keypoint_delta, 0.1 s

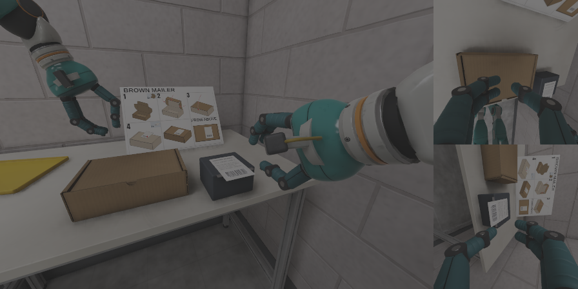R 83 111 260, -32 48 82, -18 -88 44, 30, tips 0 -24 145, 12 23 147, -12 23 147. L -273 96 395, 37 92 15, 86 -40 32, 17, tips 0 18 145, 12 -17 146, -12 -17 146. Base. Camera 274, 0 35 94, 100 0 0

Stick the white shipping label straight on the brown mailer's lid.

R500500500501504498499496502t500500500i500499499m500500500 L500500500504499502496502499t500500500i500499500m500500500 B500500500
